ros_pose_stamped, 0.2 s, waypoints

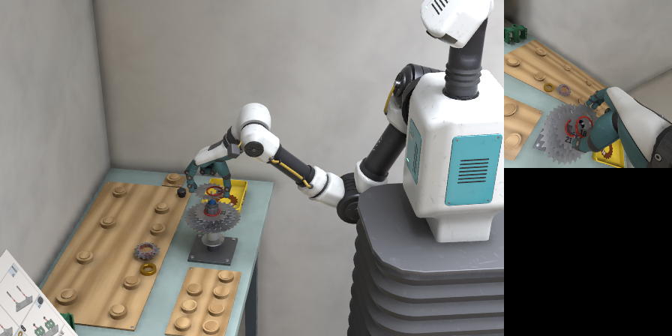R 481 -298 182, 3 1 -100, 94 -34 2, 72, tips 17 3 125, 21 91 126, 3 90 126, -10 40 66, -21 39 60. Base. Camera 494 1291 1208, -6 -85 -52, -100 7 0
pose: {position: {x: 0.4806, y: -0.2976, z: 0.1818}, orientation: {x: 0.819, y: 0.573, z: 0.014, w: 0.003}}
gripper: {position: 0.0720}
thumb: {thumb_x: 0.0169, thumb_y: 0.0033, thumb_z: 0.1248}
index: {index_x: 0.0210, index_y: 0.0908, index_z: 0.1260}
middle: {middle_x: 0.0033, middle_y: 0.0897, middle_z: 0.1258}
ring: {ring_x: -0.0100, ring_y: 0.0402, ring_z: 0.0664}
little: {little_x: -0.0214, little_y: 0.0389, little_z: 0.0600}
base: {forward: 0.0000, left: 0.0000, turn_left: 0.000}

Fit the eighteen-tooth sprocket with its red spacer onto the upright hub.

pose: {position: {x: 0.4806, y: -0.2976, z: 0.1738}, orientation: {x: 0.819, y: 0.574, z: 0.014, w: 0.003}}
gripper: {position: 0.0579}
thumb: {thumb_x: 0.0167, thumb_y: 0.0136, thumb_z: 0.1247}
index: {index_x: 0.0213, index_y: 0.0878, index_z: 0.1263}
middle: {middle_x: 0.0034, middle_y: 0.0830, middle_z: 0.1253}
ring: {ring_x: -0.0101, ring_y: 0.0404, ring_z: 0.0661}
little: {little_x: -0.0210, little_y: 0.0389, little_z: 0.0599}
base: {forward: 0.0002, left: 0.0000, turn_left: 0.001}
